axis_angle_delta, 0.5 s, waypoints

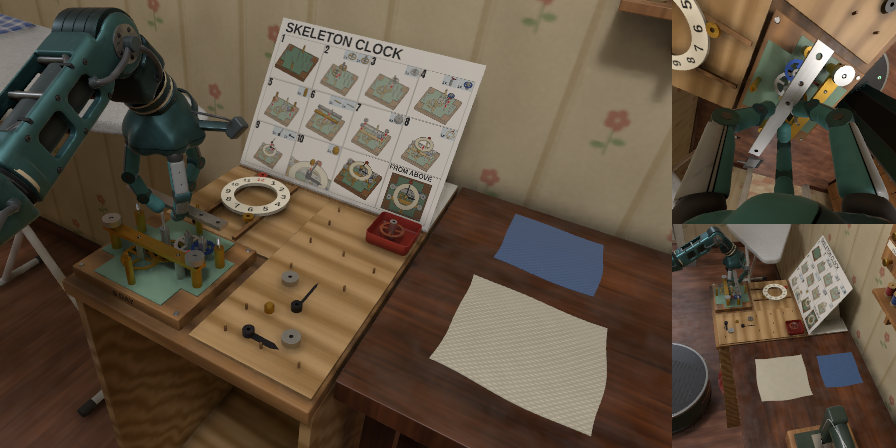R 394 208 866, 0 0 -100, -93 -37 0, 22, tips 0 -20 153, 17 10 153, -17 10 152. Base. Camera 169 -356 1263, 56 59 -58, 76 -64 9

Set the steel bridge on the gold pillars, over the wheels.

position: -0.1 0.0 -1.6; rotation: -0.18 0.96 -0.22 0.2; gripper: 0.8; thumb: 0.0 1.3 -0.5; index: -0.7 -0.4 -0.3; middle: 0.7 -0.4 -0.2
base: 0.0 0.0 0.0
